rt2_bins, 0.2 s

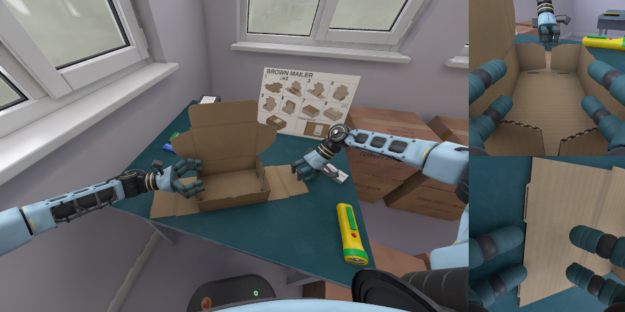R 447 -321 7, -11 51 -85, -17 84 52, 33, tips 19 -25 109, 19 24 109, -19 24 109, -19 -25 109. L 451 50 105, 2 -100 -1, -100 -2 0, 67, tips 19 42 126, 19 -42 127, -19 -41 126, -19 42 127. Base. Head -9 47. Camera 127 -14 533, 67 -11 -73, -16 -99 0

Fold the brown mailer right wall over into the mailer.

0 129 124 129 127 127 127 180 128 128 128 128 128 128 128 128 128 128 128 128 128 128 128 128 128 128 101 128 128 128 128 128 128 128 127 128 128 128 128 128 128 128 128 128
